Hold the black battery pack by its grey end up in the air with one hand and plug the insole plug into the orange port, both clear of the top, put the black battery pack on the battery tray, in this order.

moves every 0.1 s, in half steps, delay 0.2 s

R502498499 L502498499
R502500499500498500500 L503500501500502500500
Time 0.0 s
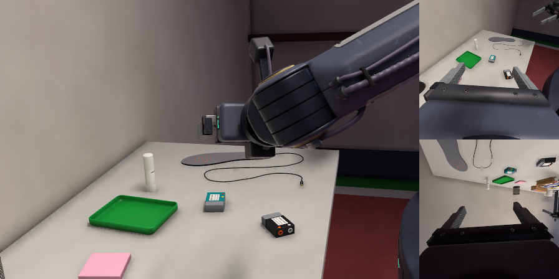C517 R559562549412542476530508405110e649492512 L509552424478539589598510519110e592493374

R502500499500496500500 L503502505498506501500
R502500499501492497500 L506506510497514499500
R503500496502486495460 L510510517495522498500
R503502494503480494460 L511514524493528499500
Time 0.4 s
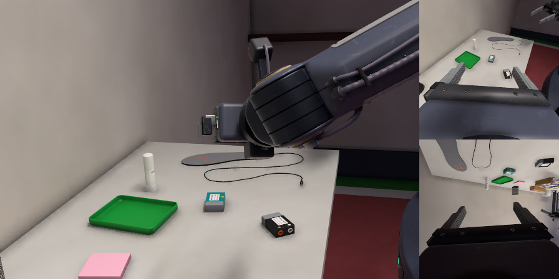C517 R559562549413542474532508406110e649492512 L510552425481540590598511516110e591493373

R503502494503478494460 L513516527493534499500
R503502494503476494469 L515516526490536499500
R503502494503476494500 L515516526490536499500
R503502494503476494500 L515516526491536500500
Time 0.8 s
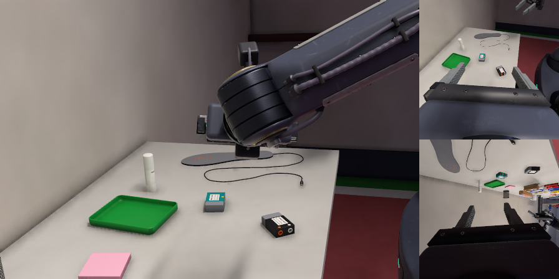C517 R560562548420547463546508411060e646493516 L512555430502545589599510493110e583495373

R503502494505476493500 L515518526492536502500
R506502494505476493500 L514518524492536502500
R507502496504476495500 L514516524492536502500
R506502494506474494500 L514516522490536503500
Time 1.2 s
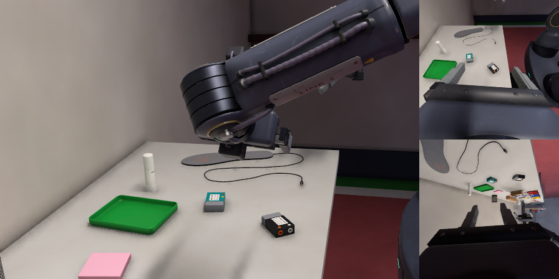C517 R560563547429552451560507420050e643494521 L514559435523551583595509469110e572497374

R504500495506474494500 L514516522490536503500
R506500494506476494500 L513516523493536504500
R507502496506476494500 L511516524493536504500
R505502497507476496500 L513516523494536506500
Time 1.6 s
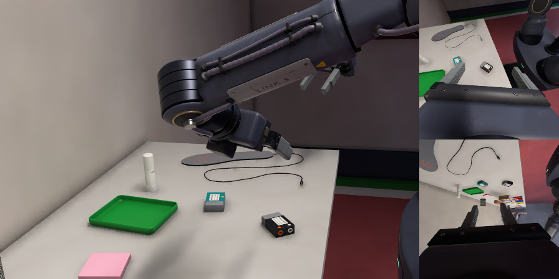C517 R561563546444557440576507435050e640495526 L517563441545557569580507441110e561500377

R505502497507476496500 L512518521492534507500
R506502494507476496500 L512518521492536507500
R506500494507476496500 L510516522494538506500
R505500497507476496500 L509516520495536507500
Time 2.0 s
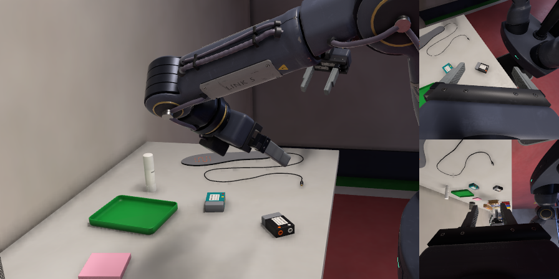C517 R562564545457562434587507450050e636497530 L520567446559563551561507421110e552504383

R505502497507476496500 L509516520496534509500
R507502496505476497500 L507516521496536509500
R505500497506476499500 L507518521495536507500
R505502497508476498500 L507518521496536509500
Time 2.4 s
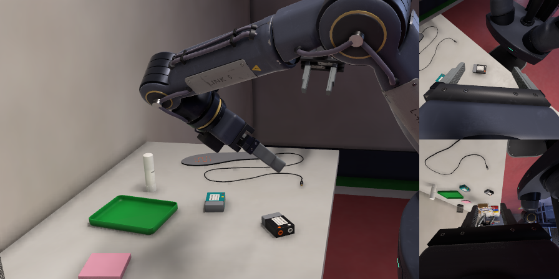C517 R563565544471567431594507467050e633498533 L521571451567568531537506407110e545507390

R505502497508474498500 L507516521498536508500
R506500499508474498500 L507516521498536508500
R506502499509476500500 L505516520499536510500
R505500497509476500500 L505516520499536510500
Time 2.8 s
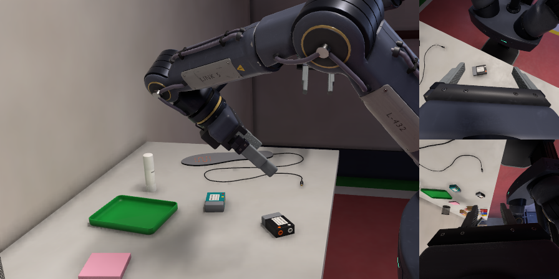C517 R564565544486571431599506486050e629500536 L522575455568572510510505401110e540511399

R505500497509476500500 L505516520499536510500
R503502498507476501500 L506518522500536509500
R504502500507476501500 L505516520500536509465
R504500500509476500500 L503516521501536511500
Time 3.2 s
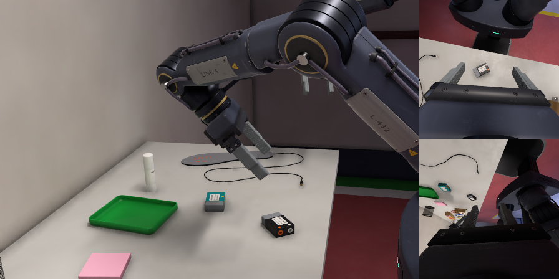C517 R565566544498575434600506505050e626501537 L523579460563577491482504402110e537514408

R506500499507476501500 L503516521503536510500
R506502499508476502500 L503516521503536510500
R503502498508476502500 L502516524503536510500
R503500498508476502500 L502516524505536509500
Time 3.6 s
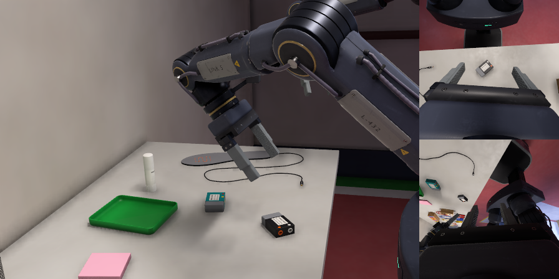C517 R565566545510579439597506523050e624501538 L523583465553581476456503410107e537516416

R503500501508476502500 L501516522504536507500
R503500498508476502500 L501516522505536509500
R503500498508476502500 L500516525507536508500
R504500500506476503500 L502518524507536508500
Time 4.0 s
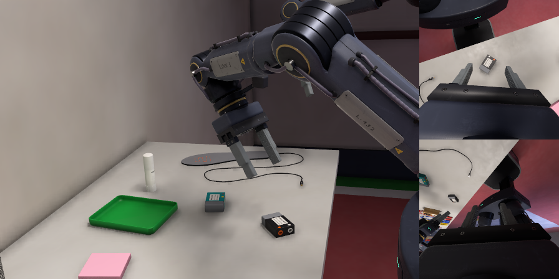C517 R566567545519583447591506541050e622502538 L523586471540585466433502426075e537518424

R503502501506476503500 L502524524507534508500
R502502499507474505500 L503530521506534506500
R502500499507476505500 L503536514505530504500e493514513
R503500501507478505500 L505540509506524503500
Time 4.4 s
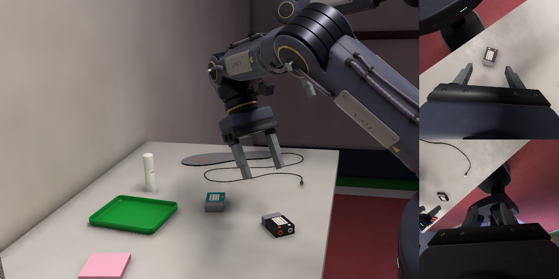C517 R566567545526586455582505557050e621502538 L524591477525589461415501447075e539519429

R502500499506478503500 L504544503506518503500
R502498499505482504500 L504542500504512503500
R502498499504486503500 L503536496501506502500
R502500499504490503500 L502524495
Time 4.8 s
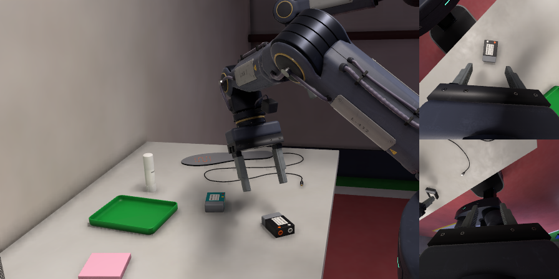C517 R566568546530588464570505571050e620501537 L524601479516590460407500462075e538521431

R501500497501494502500 L503514496
L503506496
hold
hold
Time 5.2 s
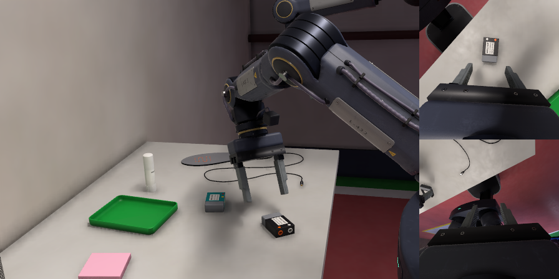C517 R566568546531589467566505575050e620501536 L525606478515590460407500464075e537523432

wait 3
R503496496 L503498496
hold
hold
L501498497
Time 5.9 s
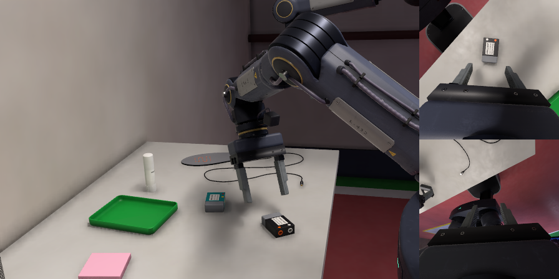C517 R567568546531589467566505575050e621501536 L525606478515590460407500463075e537523432

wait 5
L503504496500502500481
L503510494
L503518489
L504526486
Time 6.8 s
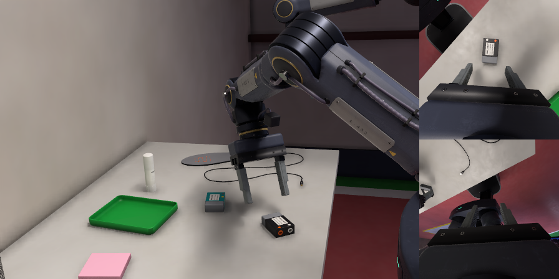C517 R567568546531589467566505575050e621501536 L525606478515590460407500464075e537523431

L506530485
L507528487
L505522488502500499500
L503518489
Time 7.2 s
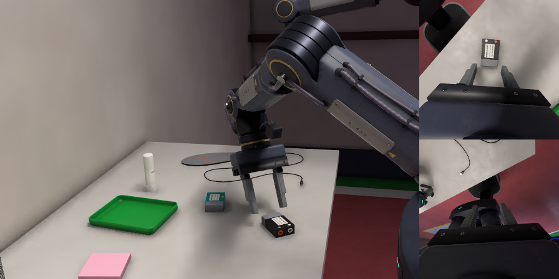C517 R567568546531589467566505575050e621501536 L526612475515590460407500464056e536524431

L502512492
L503506496
hold
L501500497
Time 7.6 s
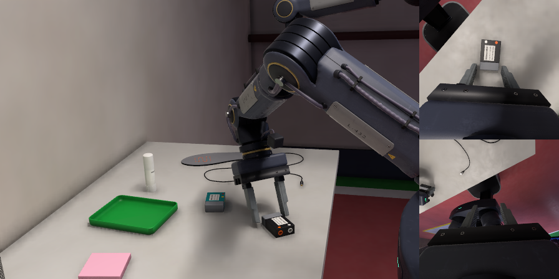C517 R567568546531589467566505575050e621501536 L526616474516591461407501464056e535525430

L501500497501500502460
L501498497501500502460
L502498499500500500460
hold
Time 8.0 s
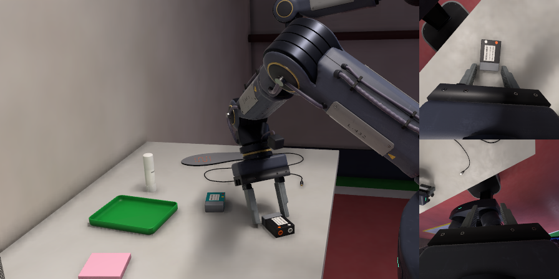C517 R567568546531589467566505575050e621501536 L526616474515591461407500464056e535524430

L502500499500500500460
L501498497500500500490
L501498497500500500490
L502498499500500500490
L502498499
hold
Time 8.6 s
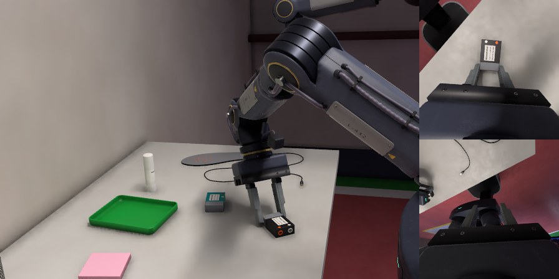C517 R567568546531589467566505575050e621501536 L526616474515591461407500464041e535525430

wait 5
L501492497
L501482497
L502464499
R501500497501498502500 L502450499
R500500496501494502500 L502440499502494499500
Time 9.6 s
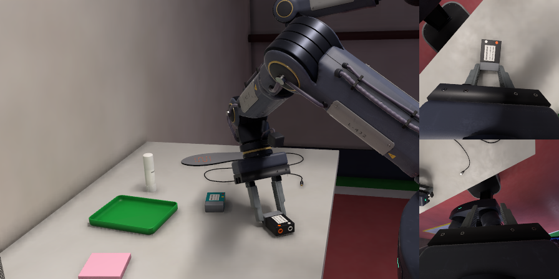C517 R567568546531589467566505575050e621501536 L526614474515591461407500464041e535524430

R500502496504490503500 L504436500502488499500
R499508494505484504500 L507440501502480499500
R496510493504476507500 L510448501502472499500
R493512492505468509500 L511460503501466497500
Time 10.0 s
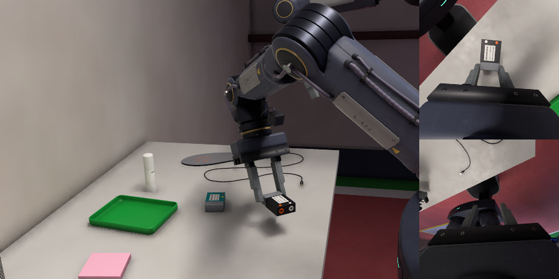C517 R566568545531590470563505578050e621501536 L527602474517591462408501460041e538519427

R492516491508464509500 L511466503503462496500
R494516490508464509500 L511472503503462498500
R493516488506464510500 L511474503503462498500
R492516491504464511500 L512474505503462498500e502492478
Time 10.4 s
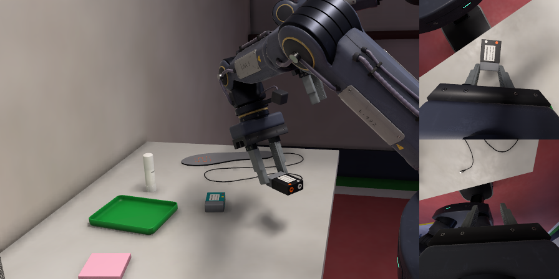C517 R565571544531593480543505590050e621500535 L529593475527591469421503439041e540515423

R490516490502464512500 L510474506504462500500e502490476
R491516489502464512500 L509476504504462500500
R491516489502464512500 L507478505503462498500
R491516489501464513500 L507484505502462499500
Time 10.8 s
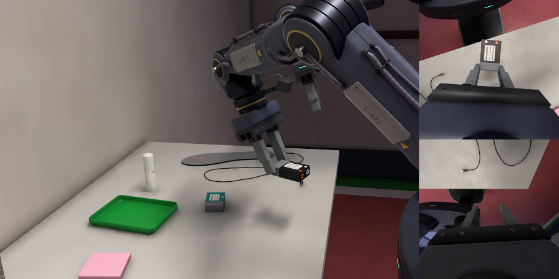C517 R563575542527596491517504598050e622499534 L531588476535592481441505419041e541513419

R490514490501464513500 L505488504503462501500
R491514489501464513500 L504490503505462502500
R490516487500464512500 L501494502504462500500
R490516487498464513500 L502496503504462500500
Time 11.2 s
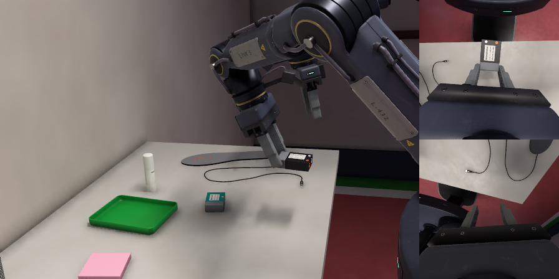C517 R561579540519598499489503599050e624499533 L532584478539592493467507406041e543509414

R490516487497466511486 L500498504503464501500
R492514486495464512500 L499498503504462503500
R489516485495464512500 L499498503504462503500
R489514485495464512500 L501498502504462503500
